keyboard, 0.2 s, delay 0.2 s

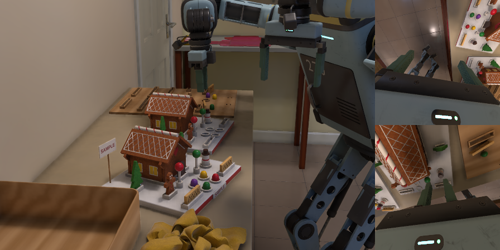R 43 364 1367, 5 100 -3, 32 1 95, 29. L 224 236 956, 0 100 0, -85 0 52, 110. Base. Camera 501, 0 34 94, 100 1 0

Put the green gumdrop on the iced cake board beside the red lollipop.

R> d11 f15 w46 q4 l1
